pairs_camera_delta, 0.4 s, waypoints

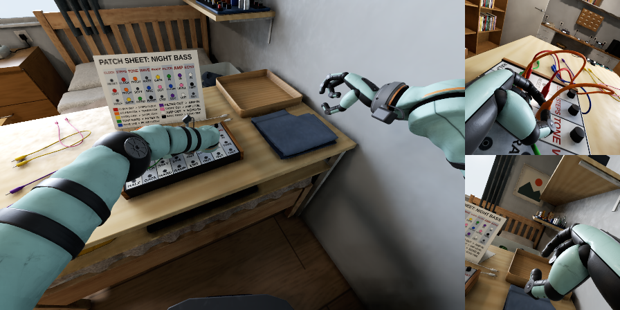R 216 -135 422, -55 17 82, -9 -98 15, 13, tips 14 22 91, 14 57 91, 5 37 62. L -272 -25 624, -74 -14 66, 58 -64 51, 1, tips 14 -29 90, 16 -47 93, 6 -38 52. Base. Head -3 38. Camera 1319, 1 -67 -74

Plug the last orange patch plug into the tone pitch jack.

R: position x=+0 y=+0 z=+0 grip=+1 thumb thumb_x=+0 thumb_y=+0 thumb_z=-1 index index_x=+0 index_y=+0 index_z=+0 middle middle_x=+0 middle_y=+0 middle_z=+0 | L: position x=+2 y=+4 z=+4 rotation rx=-0.2 ry=+0.2 rz=-0.1 grip=-1 thumb thumb_x=+4 thumb_y=-19 thumb_z=-11 index index_x=+5 index_y=+20 index_z=-16 middle middle_x=+0 middle_y=+0 middle_z=+0 | base forward=+0 left=+0 turn_left=+0.0 | head pan=+0.1 tilt=+0.0
